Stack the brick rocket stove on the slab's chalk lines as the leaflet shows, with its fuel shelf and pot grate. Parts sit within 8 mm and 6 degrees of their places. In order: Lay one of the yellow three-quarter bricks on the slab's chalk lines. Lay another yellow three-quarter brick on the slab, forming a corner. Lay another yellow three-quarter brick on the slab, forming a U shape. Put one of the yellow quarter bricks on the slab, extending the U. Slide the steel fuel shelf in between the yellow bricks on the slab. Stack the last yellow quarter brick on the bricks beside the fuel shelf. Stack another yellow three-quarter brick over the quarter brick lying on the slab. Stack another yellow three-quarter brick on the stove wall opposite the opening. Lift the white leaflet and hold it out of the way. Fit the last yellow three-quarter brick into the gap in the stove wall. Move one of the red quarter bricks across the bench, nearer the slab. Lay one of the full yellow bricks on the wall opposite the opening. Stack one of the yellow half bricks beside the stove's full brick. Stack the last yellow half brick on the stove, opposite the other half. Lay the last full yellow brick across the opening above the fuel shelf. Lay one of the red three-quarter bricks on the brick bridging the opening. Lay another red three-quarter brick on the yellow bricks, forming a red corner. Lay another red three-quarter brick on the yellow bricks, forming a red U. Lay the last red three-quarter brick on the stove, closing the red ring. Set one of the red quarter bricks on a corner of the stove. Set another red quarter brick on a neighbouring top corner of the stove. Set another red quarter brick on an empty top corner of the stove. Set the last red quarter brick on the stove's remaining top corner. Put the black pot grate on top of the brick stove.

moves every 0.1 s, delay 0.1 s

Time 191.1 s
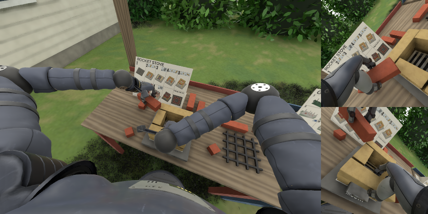C554 R511631304500600499537501593041t515519624i524575625m506575625r490540561l479540555e575561303 L484614349499600500434499425042t514482624i524425625m506425625r490457556l478459551e392550309

R501495499e499493501
R501488499m499476492r500501497l500501498
R499479501t504542484i498476494l500501498
R499473501t504541485i498477494m499478492r500501498
R499473501501499500500t504540486i498478495m500478493l500501498
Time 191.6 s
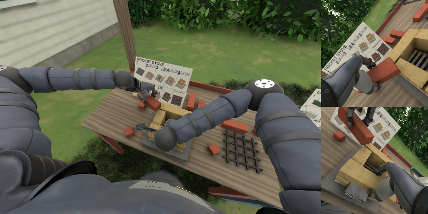C554 R511626304501600499537501593042t515518624i524575625m506575625r490541558l478541552e575558303 L484615349499600500434499425042t514482624i524425625m506425625r490457556l478459551e392550309

R498474501t504538487i498479495m500479493r500501499
R498483501t503536488i498480495m500480493
R499493501t503534489i498481495m499481494r499501499
Rt502533490i498482495m499482494r499501499
R500497500t502532491i498482496
